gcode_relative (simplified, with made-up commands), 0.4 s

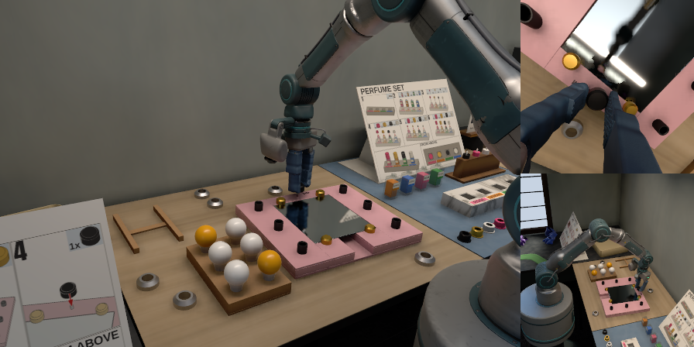R 623 61 60, -12 3 -99, -45 89 8, 28. Base. Camera -226 569 514, 83 -40 -39, -42 -91 4

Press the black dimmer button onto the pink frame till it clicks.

G91 G1 X0.1 Y-0.3 Z-17.2 A0.0 B0.0 C0.0 S0.5
